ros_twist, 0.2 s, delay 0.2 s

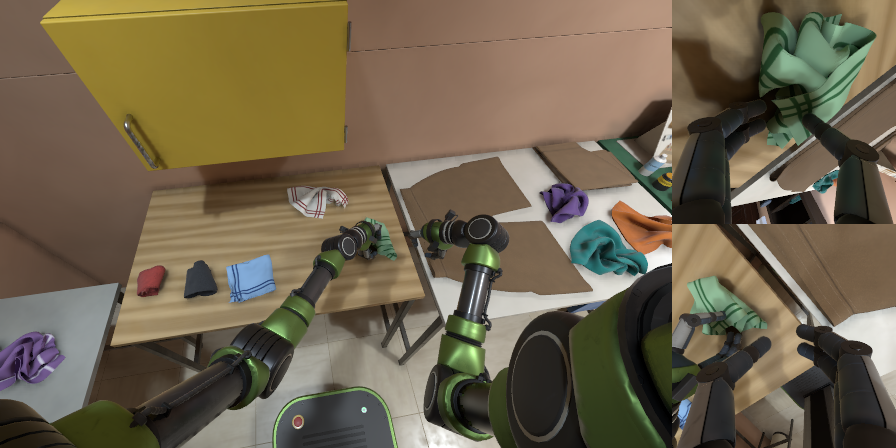R 504 -337 907, 25 4 -97, -59 -78 -19, 28, tips 0 -23 146, 12 22 147, -12 22 147. L 593 -221 811, 19 -45 -87, 71 -55 44, 39, tips 0 29 145, 12 -28 146, -12 -27 146. Base. Head -9 54. Camera 105 -13 1654, 57 -9 -82, -15 -99 0

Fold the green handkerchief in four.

right_twist: {linear: {x: 0.000, y: 0.000, z: 0.000}, angular: {x: 0.00, y: 0.00, z: 0.00}}
right_gripper: {position: 0.028}
right_thumb: {thumb_x: 0.000, thumb_y: 0.000, thumb_z: 0.000}
right_index: {index_x: 0.000, index_y: 0.000, index_z: 0.000}
right_middle: {middle_x: 0.000, middle_y: 0.000, middle_z: 0.000}
left_twist: {linear: {x: 0.021, y: 0.000, z: -0.001}, angular: {x: 0.00, y: 0.00, z: 0.00}}
left_gripper: {position: 0.040}
left_thumb: {thumb_x: 0.000, thumb_y: 0.000, thumb_z: 0.000}
left_index: {index_x: 0.000, index_y: 0.000, index_z: 0.000}
left_middle: {middle_x: 0.000, middle_y: 0.000, middle_z: 0.000}
cmd_vel: {linear: {x: 0.000, y: 0.000}, angular: {z: 0.00}}
head: {pan: 0.00, tilt: 0.00}
